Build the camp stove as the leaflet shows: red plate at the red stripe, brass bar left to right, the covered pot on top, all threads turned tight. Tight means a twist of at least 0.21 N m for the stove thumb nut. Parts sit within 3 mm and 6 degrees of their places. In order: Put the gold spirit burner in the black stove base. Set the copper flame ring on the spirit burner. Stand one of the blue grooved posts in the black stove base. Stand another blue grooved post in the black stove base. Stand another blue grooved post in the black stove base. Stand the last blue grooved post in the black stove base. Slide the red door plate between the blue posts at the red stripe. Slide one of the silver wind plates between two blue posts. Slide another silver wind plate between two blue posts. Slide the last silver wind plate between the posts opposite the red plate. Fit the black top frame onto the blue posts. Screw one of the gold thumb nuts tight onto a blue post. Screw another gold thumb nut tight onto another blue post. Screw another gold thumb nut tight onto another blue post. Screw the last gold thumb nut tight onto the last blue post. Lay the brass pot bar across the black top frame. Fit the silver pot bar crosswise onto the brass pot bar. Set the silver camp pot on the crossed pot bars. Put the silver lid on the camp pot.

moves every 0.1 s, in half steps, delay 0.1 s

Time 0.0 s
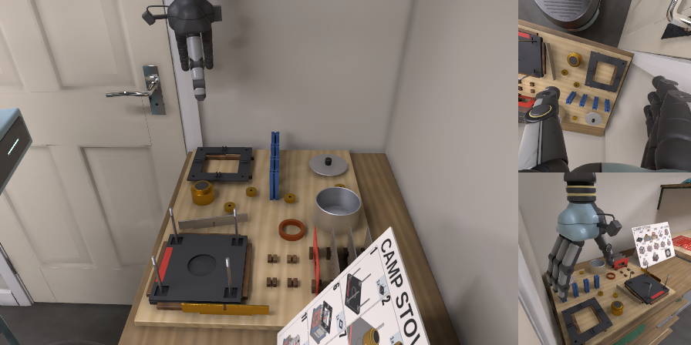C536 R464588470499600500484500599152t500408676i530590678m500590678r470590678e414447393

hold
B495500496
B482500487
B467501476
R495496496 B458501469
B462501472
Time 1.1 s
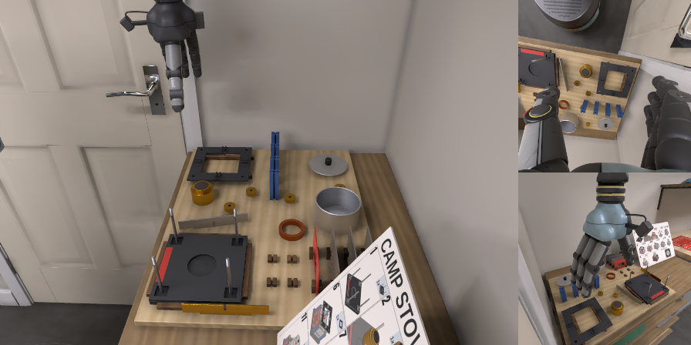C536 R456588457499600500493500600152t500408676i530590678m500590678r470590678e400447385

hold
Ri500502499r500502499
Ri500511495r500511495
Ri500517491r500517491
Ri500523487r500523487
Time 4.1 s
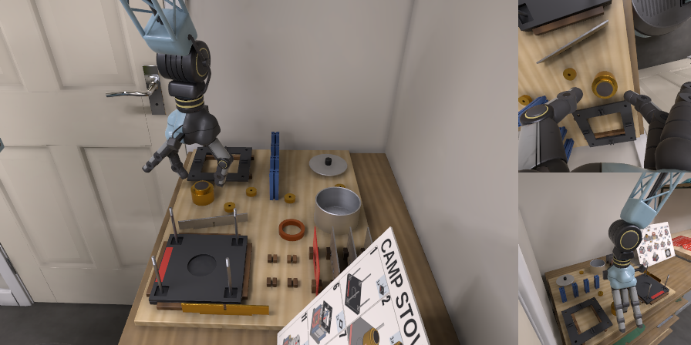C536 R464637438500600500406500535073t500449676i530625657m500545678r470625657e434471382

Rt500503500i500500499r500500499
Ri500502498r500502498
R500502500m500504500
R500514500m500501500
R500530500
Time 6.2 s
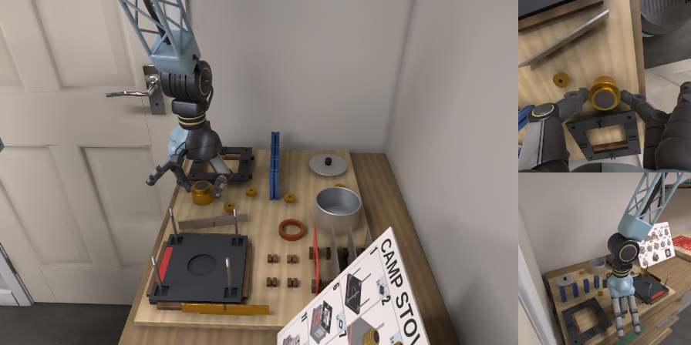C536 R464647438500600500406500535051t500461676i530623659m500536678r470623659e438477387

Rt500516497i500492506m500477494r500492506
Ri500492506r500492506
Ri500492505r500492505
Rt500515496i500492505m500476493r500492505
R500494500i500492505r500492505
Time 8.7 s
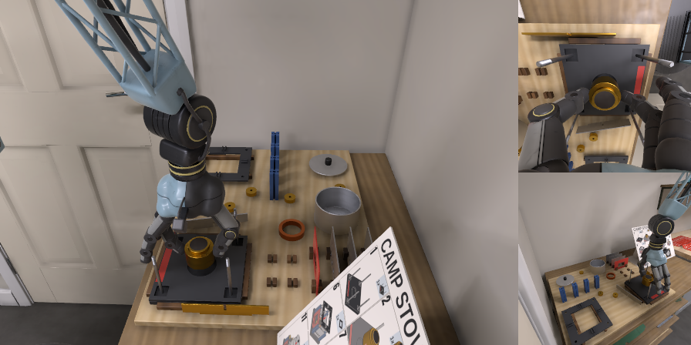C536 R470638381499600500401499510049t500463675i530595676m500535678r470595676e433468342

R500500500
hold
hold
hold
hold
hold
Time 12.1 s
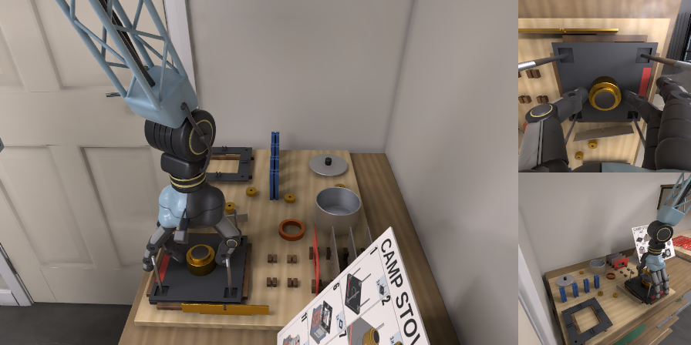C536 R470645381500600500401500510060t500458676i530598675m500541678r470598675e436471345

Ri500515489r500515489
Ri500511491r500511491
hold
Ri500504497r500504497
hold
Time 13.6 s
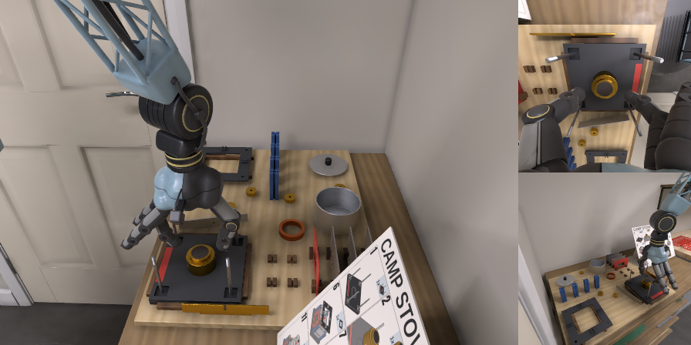C536 R470634381500600500401500510068t500453675i530624657m500545678r470624657e429465341

R502472503t500501500m500499500
R512446506500502500500
R537434519500506500500
R563444537501510502500
R589462551500512503500
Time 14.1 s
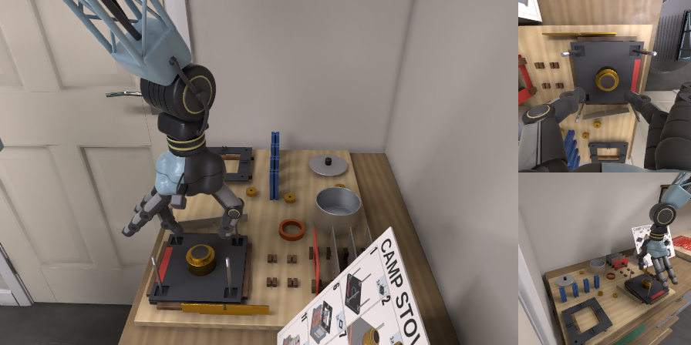C536 R473626383500600500401500512067t500453676i530624657m500544678r470624657e424461339

R595476556500514503500
R598484556501516502500
R599484558501516502500
R598486556500516500500
R595492556500514500500
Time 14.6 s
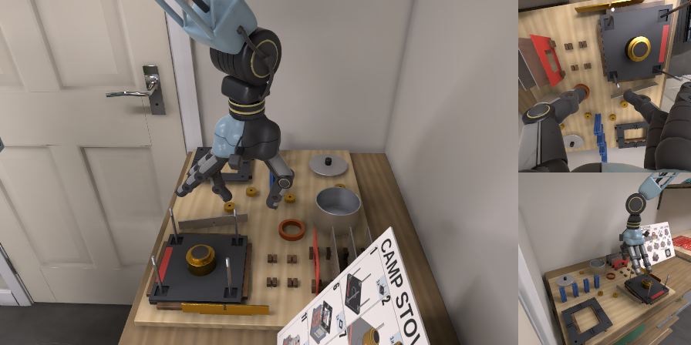C536 R497618397497600501403497525067t500454676i530624657m500544678r470624657e434470343

R586518550500512500500
R571548541500512500500
R544582524
R517598509
R500590500
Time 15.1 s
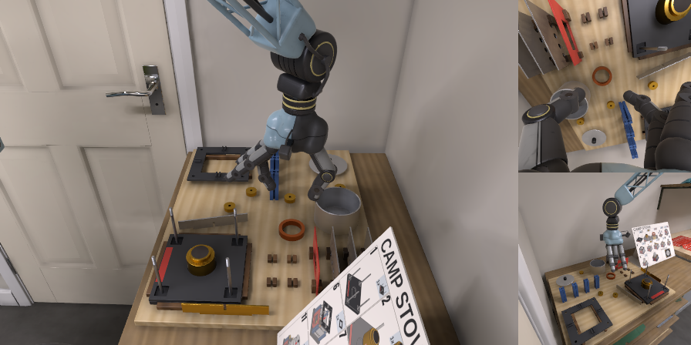C536 R517626408496600501406496535067t500454676i530624657m500544678r470624657e448485351

R498566497
R497534500
hold
hold
hold
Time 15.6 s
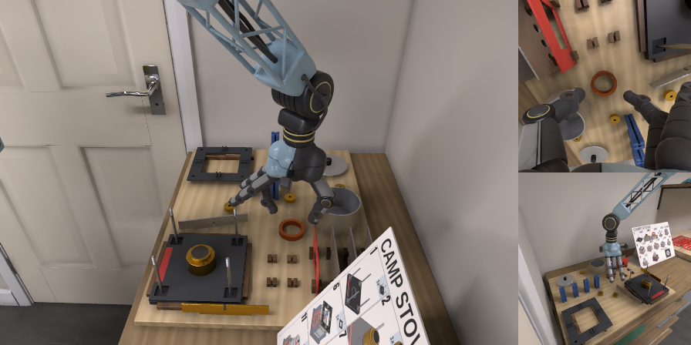C536 R517640408497600501406496535067t500454676i530624657m500544678r470624657e453493354

hold
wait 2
R499510496505498496500
R498522494507494492500
R497532492505494494500
R499536498
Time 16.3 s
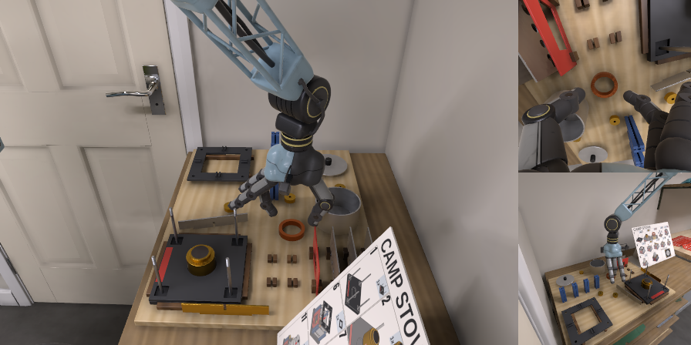C536 R517642407499600503406498533067t500454676i530624657m500544678r470624657e453493352

R498534501502500499500
R500526500
R499512498
hold
R500500500
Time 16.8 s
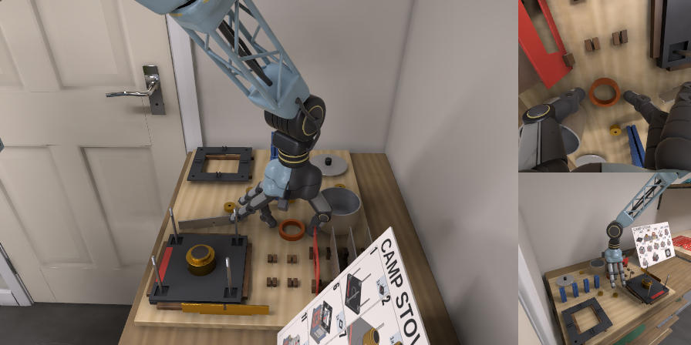C536 R516650407501600505405499532067t500454676i530624657m500544678r470624657e456497352

Rt500502500m500498500
Rt500505500m500495500
Rt500508500m500492500
Rt500511500m500490500
Rt500502500m500497500
Rt500505499i500498502m500492498r500498502
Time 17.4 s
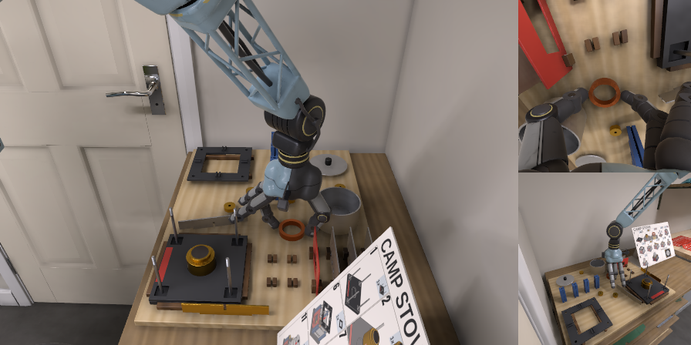C536 R516650407501600504405499532054t500460676i530624657m500537678r470624657e456497352

Rt500509498i500494505m500485496r500494505
Rt500511498i500491508m500482496r500491508
Rt500512497i500492507m500482496r500492507
Rt500513497i500492506r500492506
Ri500493505r500493505
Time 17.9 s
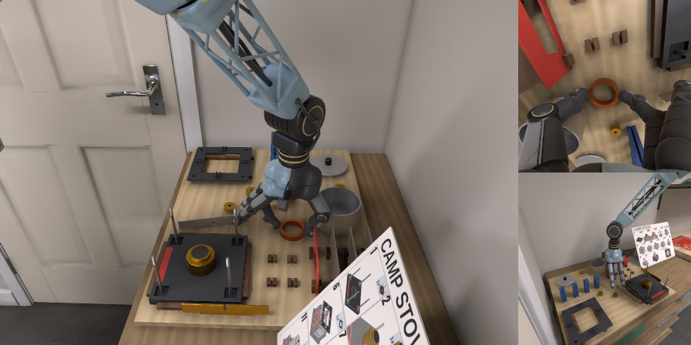C536 R516650407501600504405499532051t500461676i530617664m500535677r470617664e456497352

Ri500495503r500495503
hold
R500496500
R500472500
R500444500
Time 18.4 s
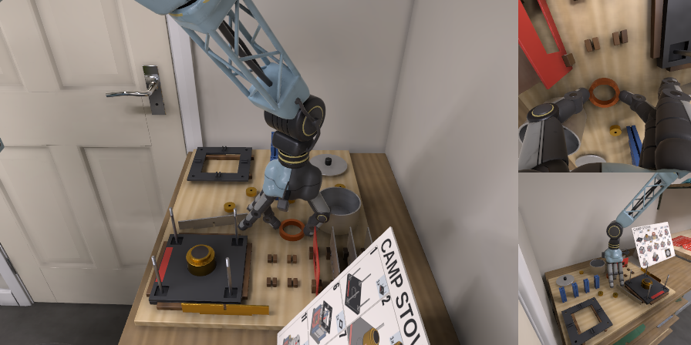C536 R516650407501600504405499532050t500461675i530603673m500535677r470603673e455496352

R500416500t500511498i500505497m500484496r500505497
R497400500t500509499m500490498
R490396493500498500500t500495503i500522484m500508505r500522484
R487432492t500497503m500507505
Rt500500502m500502503
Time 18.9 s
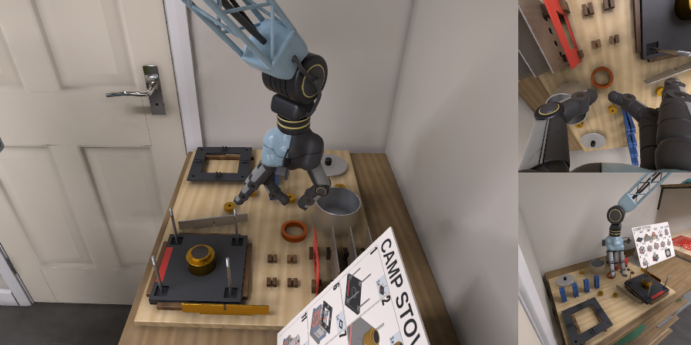C536 R516629406501600505405500532020t500475674i530610669m500518675r470610669e447484349

hold
Rt500504500m500495500
Rt500504500m500496500
Rt500504500m500496500
Rt500497500m500507500
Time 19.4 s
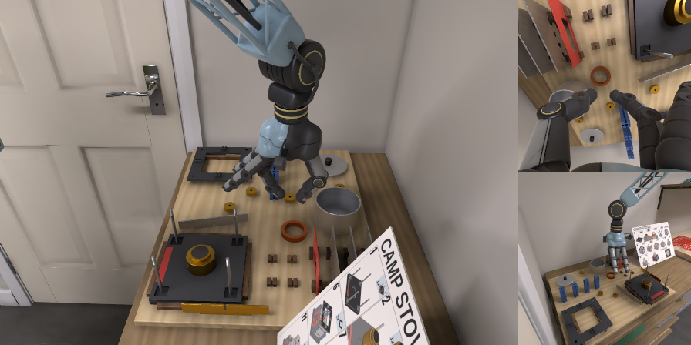C536 R515626406501600505405500531020t500475675i530623658m500519678r470623658e445482348

Rt500492500m500512500
Rt500488500m500515500
Rt500488500m500513500
Rt500488500m500512500
Rt500488500m500511500
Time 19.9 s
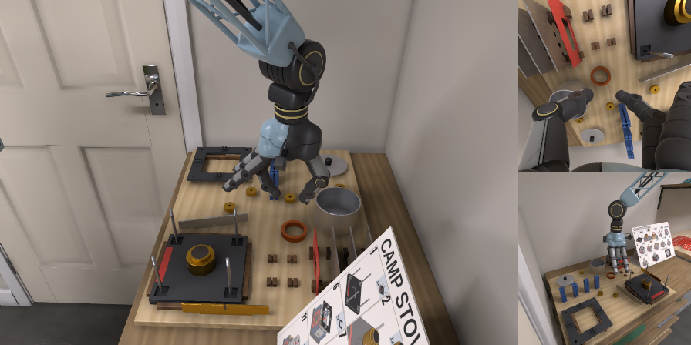C536 R515626406501600505405499531042t500466676i530623658m500532678r470623658e446482348

Rt500488500m500511500
hold
hold
hold
hold
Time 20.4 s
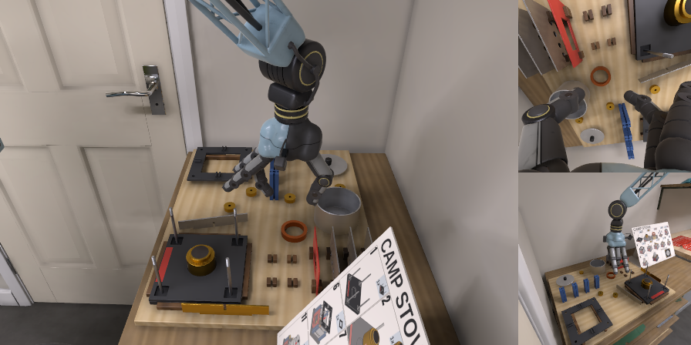C536 R515626406501600505405499531071t500452676i530623658m500546678r470623658e446482348

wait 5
R503516500t500501500m500499500
R507536500500502503500t500504500i500500499m500493500r500500499
R511556502498504504500t500501500i500501499m500499500r500501498
R513562500498506504500t500504500m500496500r500501498
R511552502500504503500t500501500i500505496m500501500r500503497
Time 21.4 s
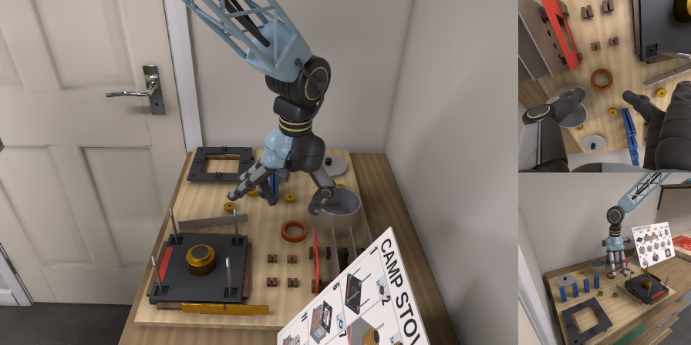C536 R516634406499600504406498533066t500453676i530621660m500543678r470620661e449487349

R507536500500504503500m500501500r500503497
R504518499t500499500i500502498r500503497
Rr500503497
Rr500503497
hold
hold
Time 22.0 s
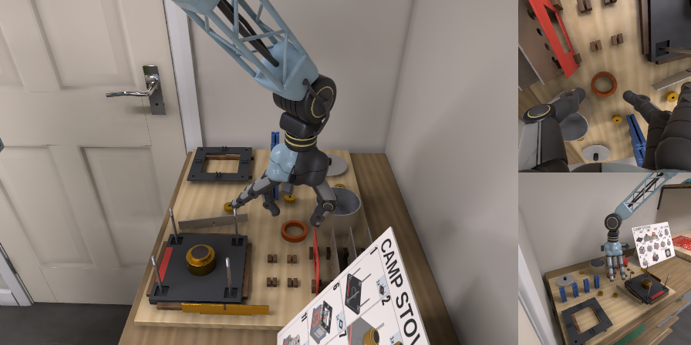C536 R518640406497600504407496535066t500454676i530625657m500544678r470616664e453493350

Rr500506495
Rr500506495
hold
Rr500505496
Rr500505496
R500502500r500505496
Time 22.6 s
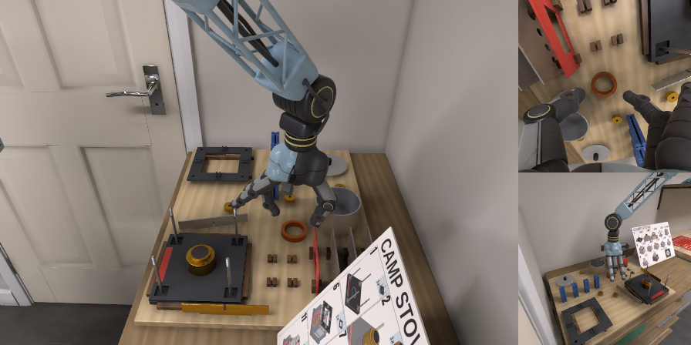C536 R518640406497600504407496535066t500454676i530625657m500544678r470618663e453493350

R499514498r500504496
R499528498
R499538498r500503497
R500538500r500505496
R500530500
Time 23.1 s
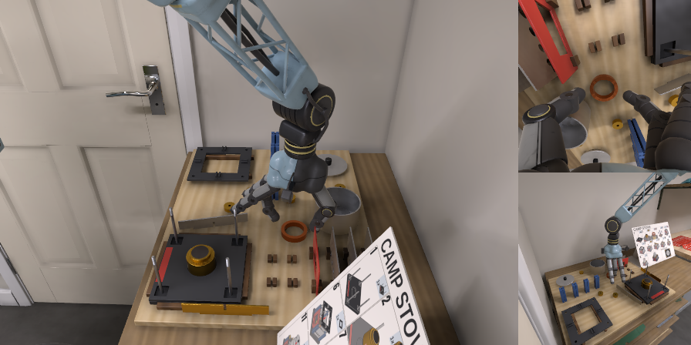C536 R518645406497600504407496535066t500454676i530625657m500544678r470621660e455496351

R498522501r500502498
hold
R498504501
hold
hold
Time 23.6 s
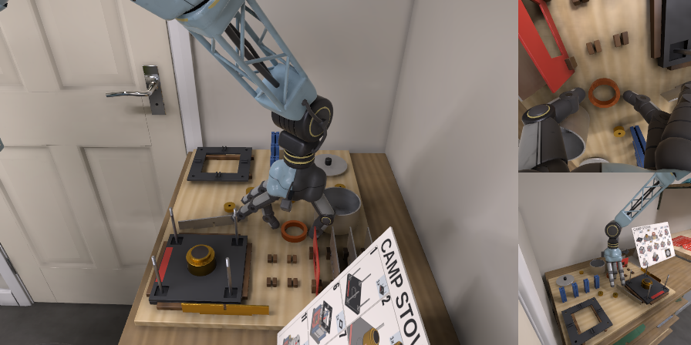C536 R518650406498600503407497536066t500454676i530625657m500544678r470625657e457498352

hold
Rt500503500m500497500
Rt500507500m500493500
Rt500510500m500490500
Rt500512500m500495500
Rm500495500
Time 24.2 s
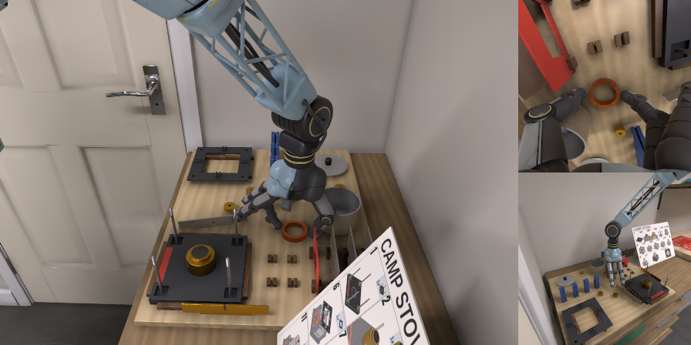C536 R518650406498600503407497536058t500456676i530625657m500538678r470625657e456498352

Rt500501500m500499500
Rt500503499i500498502m500492498r500498502
Rt500508498i500493506m500485496r500493506
Rt500512497m500482495r500493506
Ri500492506m500484496r500492506
Rt500513498i500492506r500492506
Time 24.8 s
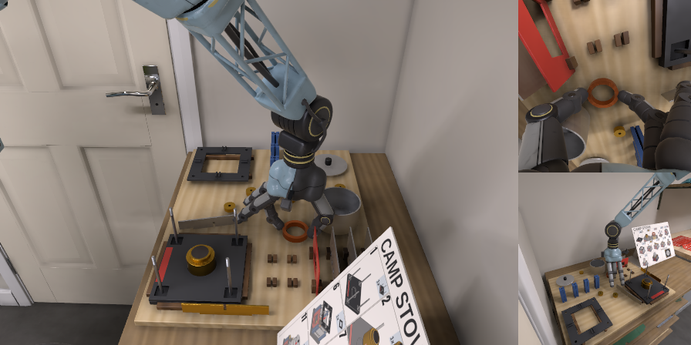C536 R518650406498600503407497535051t500459676i530619662m500533677r470619662e456498352

Ri500492506r500492506
Ri500492505r500492505
Ri500492505r500492505
Ri500492505r500492505
R498502501i500492505r500492505
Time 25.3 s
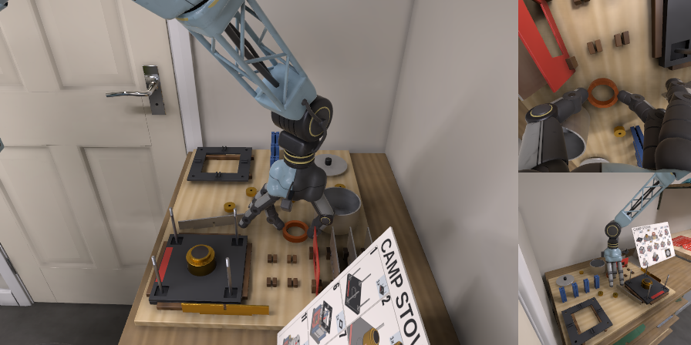C536 R518650406498600503407497535050t500459676i530608669m500533677r470608669e456498352

R498500501
R498498501
R499494498
R499488498
R500482500
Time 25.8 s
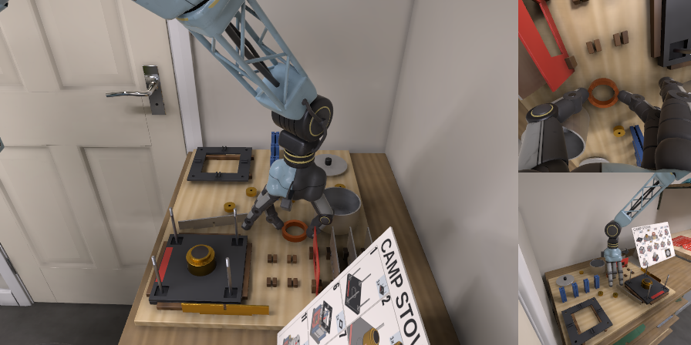C536 R518649406498600503407497535050t500460676i530600675m500533677r470600675e456498352

R500484500
R500492500
hold
hold
R498472501
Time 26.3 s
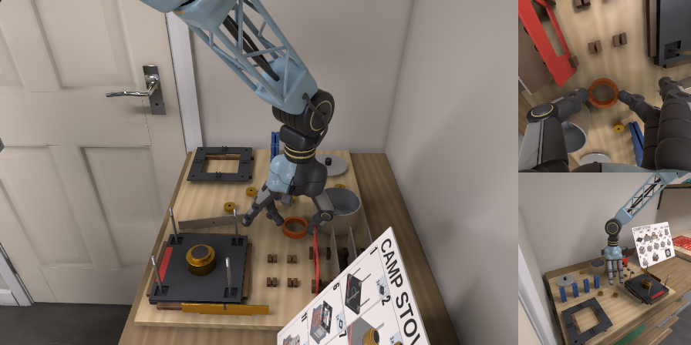C536 R518647406497600504407496535050t500460676i530599675m500533677r470599675e456497351

R500442500
R500410500
R498398497
R487394492500498500500
R467402483500494500500
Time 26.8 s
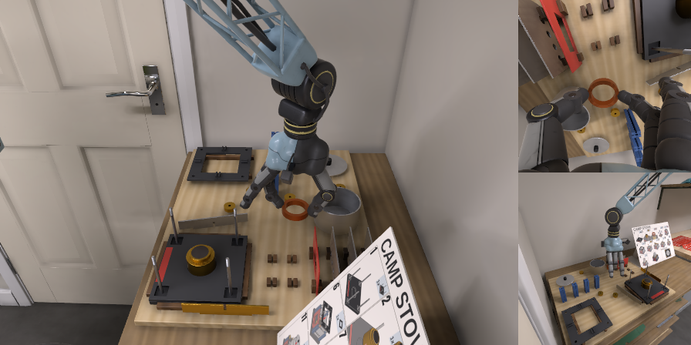C536 R517631406498600504407497535050t500460676i530599675m500533677r470599675e450487349

R439434469500490500500
R416468456500486500500
R403494448500486500500
R400502445500486500500
R399504446500484500500
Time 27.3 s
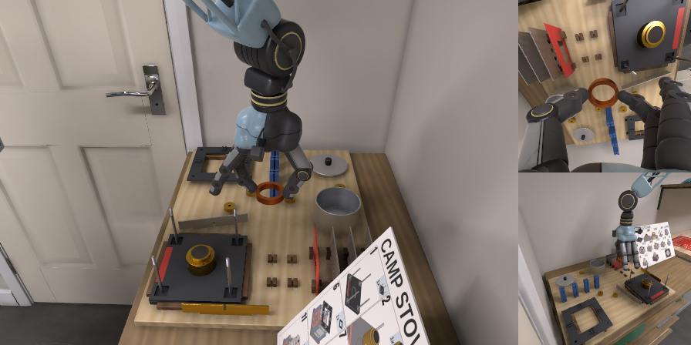C536 R504617399499600503404498528050t500460676i530599675m500533677r470599675e435470342

R400506448498484501500
R400510448498484501500
R407520450500486503500
R427548460501490502500
R451574472500492500500
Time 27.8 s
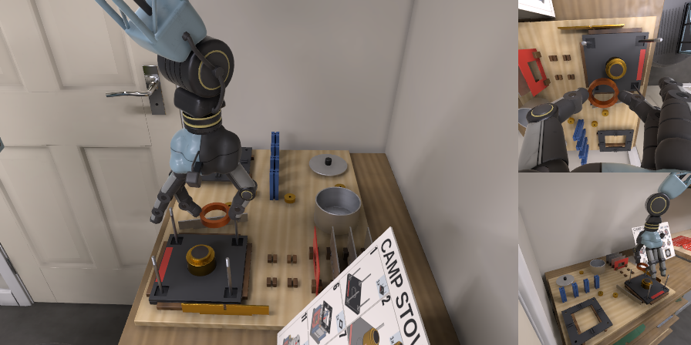C536 R476619385499600503401499513050t500460676i530599675m500533677r470599675e421460336

R476578488
R492558496
R497530500
R500510500
hold
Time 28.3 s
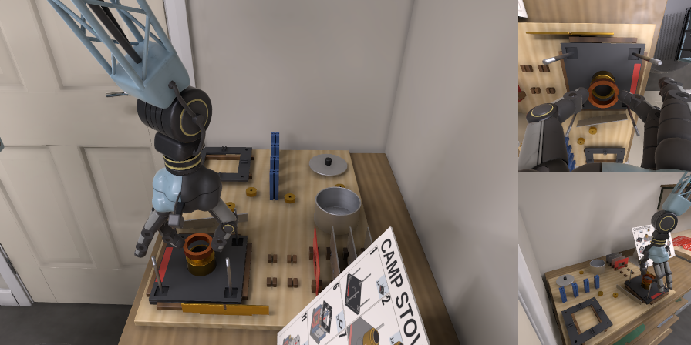C536 R469635381499600503400499510050t500460676i530599675m500533677r470599675e429465338

hold
hold
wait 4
R500502500
R500502500500500503500
R502506499
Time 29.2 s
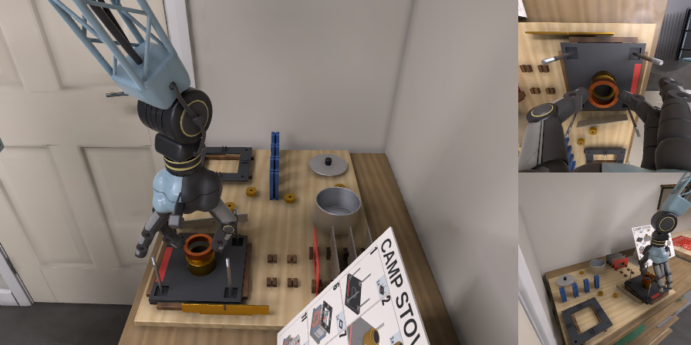C536 R469635381499600503400499510050t500460676i530599675m500533677r470599675e429465338

R502508499
R501508502
R501508502
R500508500
R500510500
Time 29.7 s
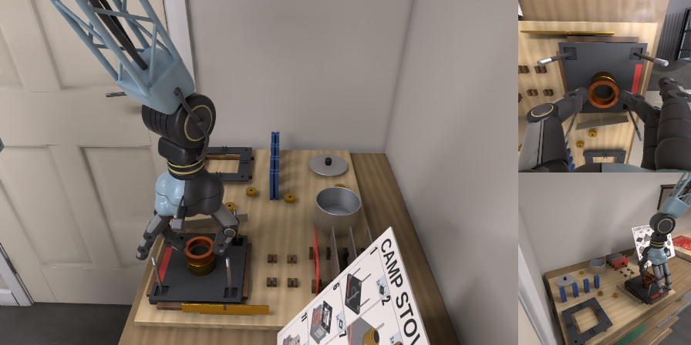C536 R469637381498600503400498510050t500460676i530599675m500533677r470599675e431467338

R500508500
R500508500
R499506498
hold
R500502500
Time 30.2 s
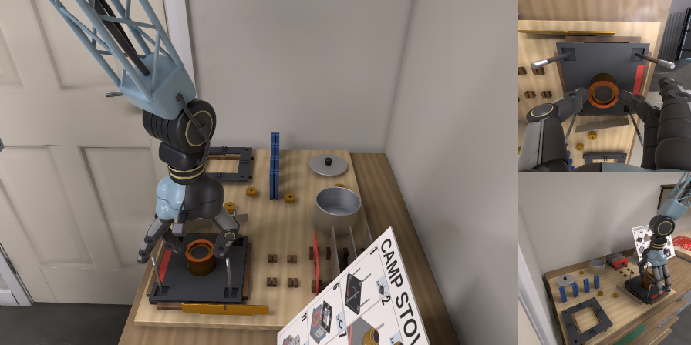C536 R469639381498600503400498510050t500460676i530599675m500534677r470599675e432468339

R500502500
hold
Rt500506499m500491499
Rt500499500m500499500
Rm500501500
Rt500499500
Rt500499500
Rm500501500
Rt500495500i500502499m500505500r500502499
Rt500490500i500513492m500512500r500513492
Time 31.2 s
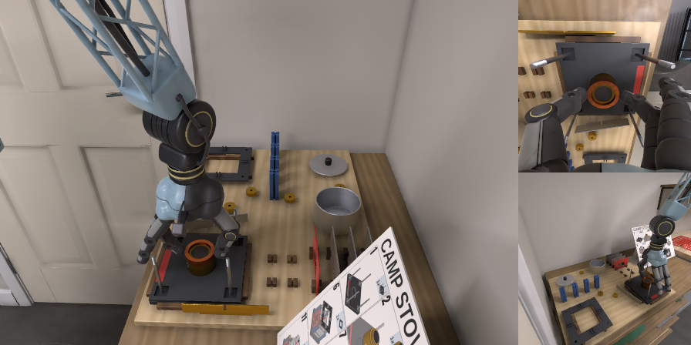C536 R469639381498600503400498510055t500457676i530599675m500536678r470599675e432469339

Rt500493500i500514491m500509500r500514491
Rt500497500i500514491r500514491
Rt500501500i500513490r500513490
Rt500501500i500511491r500511491
hold
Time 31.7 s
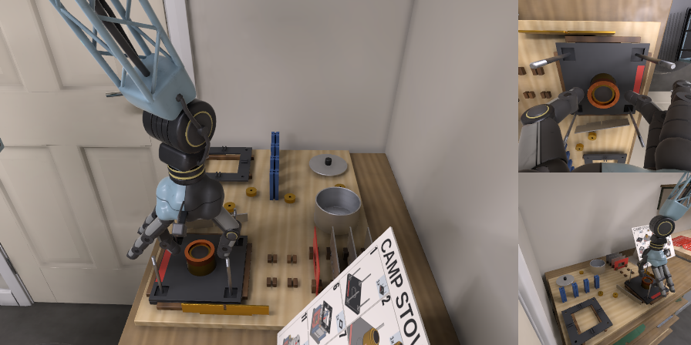C536 R469639381498600503400498510071t500451676i530617664m500546678r470617664e432469339

hold
Ri500502498r500502498
hold
R500496500
R500488500
R500476500
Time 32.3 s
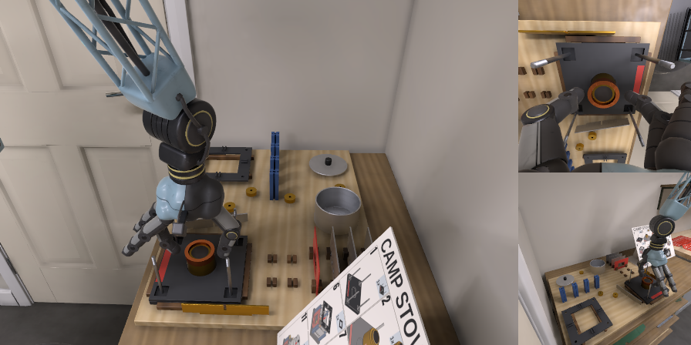C536 R469639381498600503400498510071t500451676i530624657m500546678r470624657e432468339

R500466500
R500468500
hold
hold
R500500500
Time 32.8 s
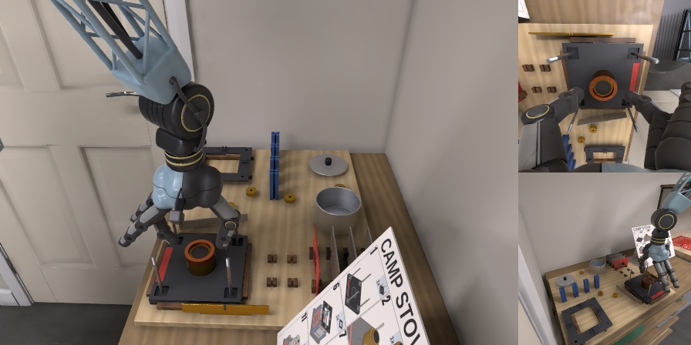C536 R469633381498600503400498510071t500451676i530625657m500546678r470625657e428465337

hold
hold
R501474502t500502500m500498500
R505446506t500505500m500495500
R518428527t500508500m500492500
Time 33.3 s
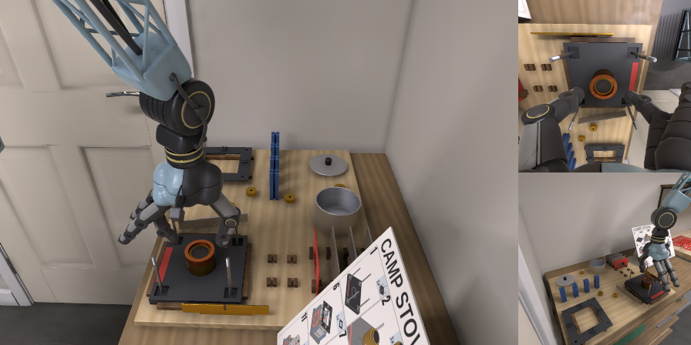C536 R470629381498600503400498510069t500452676i530624657m500545678r470625657e427464336

R533436553500498500500t500511500m500490500
R551462577t500512500m500489500
R558490589498498501500t500504500m500498500
R564506594498498501500t500504499i500498502m500494499r500498502
R565510596t500502500i500501500m500499500r500501500
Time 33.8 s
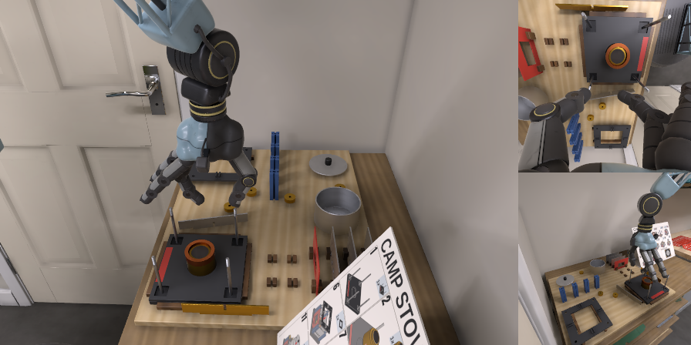C536 R480619397498600502400497508047t500463676i530625657m500534678r470625657e426463340

R563508596500498500500t500505500m500496500
R561508594499498498500m500497500
R561508594499498498500i500499501m500496499r500499501
R561508594499496498500t500507498i500497503m500489497r500497503
R560508592t500501500i500501499m500501500r500501499
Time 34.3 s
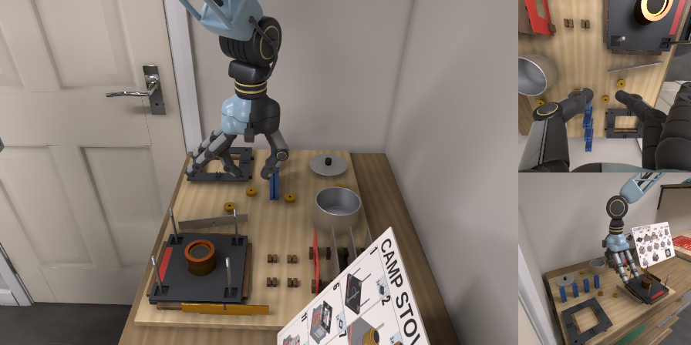C536 R497621421497600500400497507036t500468676i530624658m500528677r470624658e440475354

R558510586t500504499i500499500m500496500r500499500
R541520564t500498501i500502498m500504502r500502498
R525528536
R510522513t500498501
R504508505
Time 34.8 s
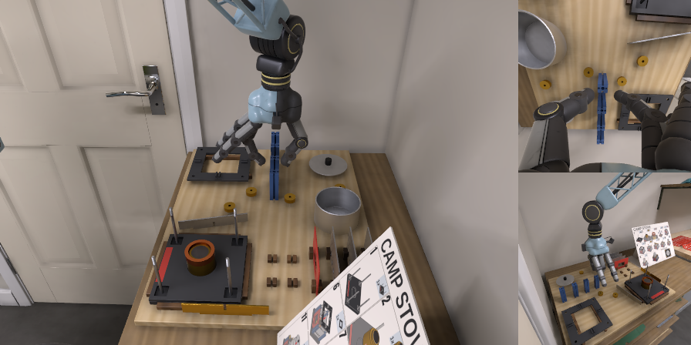C536 R508626438497600500400497506034t500470676i530625657m500527678r470625657e450487366

hold
R499498498500498500500
hold
hold
hold
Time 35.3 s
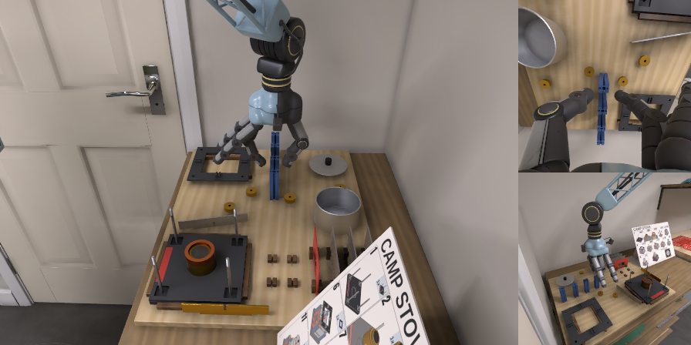C536 R508626438497600500400497505035t500469676i530625657m500528678r470625657e450488367

R500514500
R502528499
R500540497
R500538497
R499532498
R500522500
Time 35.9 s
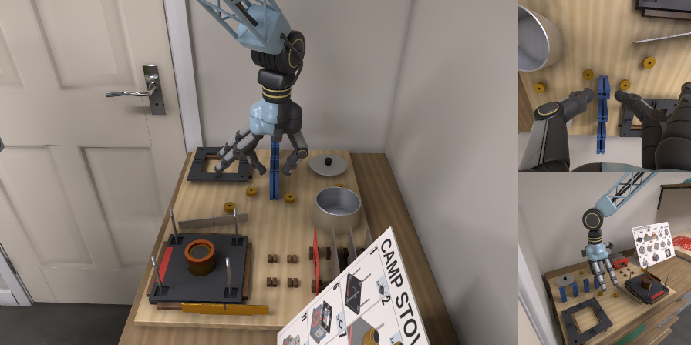C536 R508633438497600500400497505035t500469676i530625657m500528678r470625657e453492368

R500512500
hold
hold
Rt500504500m500497500
Rt500507500m500493500
Rt500510500m500490500
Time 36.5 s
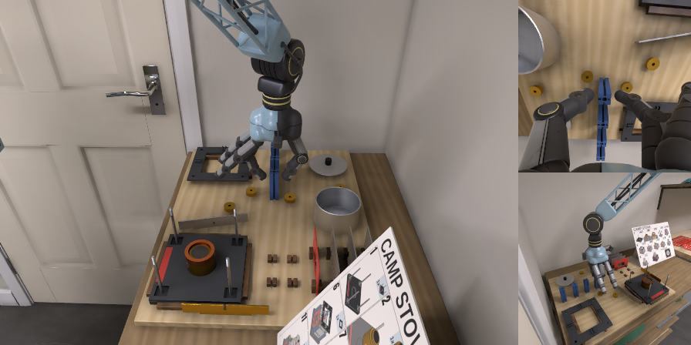C536 R508636438497600500400497505035t500469676i530625657m500528678r470625657e454494368

Rt500511500m500489500
Rt500503499i500499501m500496499r500499501
Rt500509496i500495505m500485494r500495505
Rt500517492i500493506m500473487r500493506
Rt500522490i500493506m500467483r500493506
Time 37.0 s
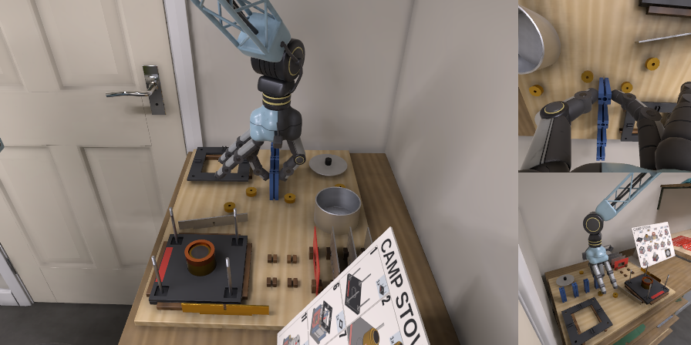C536 R508636438497600500400497505018t500478676i530624657m500520678r470624657e454494368

Ri500492506m500468484r500492506
Rt500521491i500492506m500468484r500492506
Ri500492506r500492506
Ri500492505r500492505
Ri500493505r500493505
